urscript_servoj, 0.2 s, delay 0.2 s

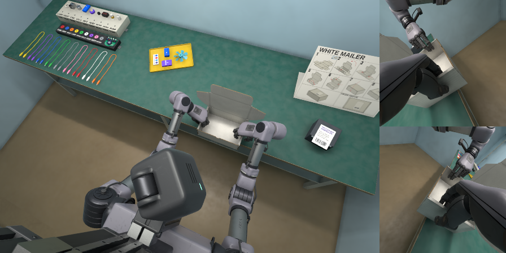R joints 36 -3 83 41 -110 -68, 561 -128 71, 0 7 -100, 3 100 7, 30, tips 15 25 124, 22 69 125, 5 69 125, -11 40 67, -27 37 60. L joints 37 -5 78 41 -108 -73, 566 103 54, 0 -11 -99, 3 99 -11, 6, tips 15 -36 124, 21 -56 125, 5 -56 125, -12 -43 56, -28 -40 51. Torso joints 470. Base. Camera 170 -109 1109, 31 23 -92, 39 -92 -10
servoj([0.6270, -0.0527, 1.4566, 0.7226, -1.9262, -1.1903]) # right
rq_move(176) # right
set_thumb([0.015, 0.025, 0.124]) # right
set_index([0.022, 0.069, 0.125]) # right
set_middle([0.005, 0.069, 0.125]) # right
set_ring([-0.011, 0.040, 0.067]) # right
set_little([-0.027, 0.037, 0.060]) # right
servoj([0.6442, -0.0891, 1.3563, 0.7224, -1.8821, -1.2766]) # left
rq_move(240) # left
set_thumb([0.015, -0.036, 0.124]) # left
set_index([0.021, -0.056, 0.125]) # left
set_middle([0.005, -0.056, 0.125]) # left
set_ring([-0.012, -0.043, 0.056]) # left
set_little([-0.028, -0.040, 0.051]) # left
set_torso([0.470])
set_base([0.000, 0.000, 0.0000])

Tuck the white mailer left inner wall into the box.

servoj([0.6189, -0.0514, 1.4444, 0.7190, -1.9115, -1.2048]) # right
rq_move(197) # right
set_thumb([0.015, 0.028, 0.124]) # right
set_index([0.022, 0.066, 0.125]) # right
set_middle([0.005, 0.065, 0.125]) # right
servoj([0.6421, -0.0891, 1.3507, 0.7222, -1.8806, -1.2770]) # left
rq_move(255) # left
set_thumb([0.016, -0.043, 0.122]) # left
set_index([0.021, -0.053, 0.124]) # left
set_middle([0.005, -0.053, 0.124]) # left
set_ring([-0.012, -0.043, 0.057]) # left
set_little([-0.027, -0.040, 0.051]) # left
set_base([0.000, 0.000, 0.0002])
